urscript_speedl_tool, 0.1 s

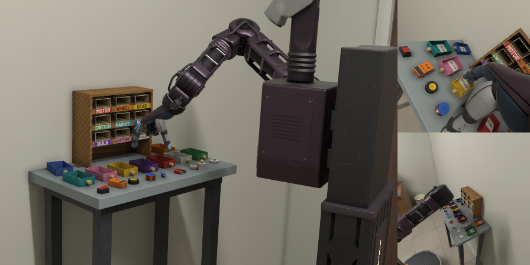R -110 349 1501, -1 100 0, -94 0 33, 81, tips 13 -11 103, 20 89 104, 6 90 105, -8 33 56, -18 33 50. Base. Camera 1297, 1 20 98, 100 -5 0

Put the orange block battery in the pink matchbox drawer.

speedl(in_tool([-0.005, -0.004, -0.002, 0.00, 0.00, 0.00]), a=5)
rq_move(0)
set_thumb([0.000, 0.000, 0.000])
set_index([0.000, 0.000, 0.000])
set_middle([0.000, 0.000, 0.000])
set_ring([0.000, 0.000, 0.000])
set_little([0.000, 0.000, 0.000])
set_base([0.026, 0.281, -0.28])
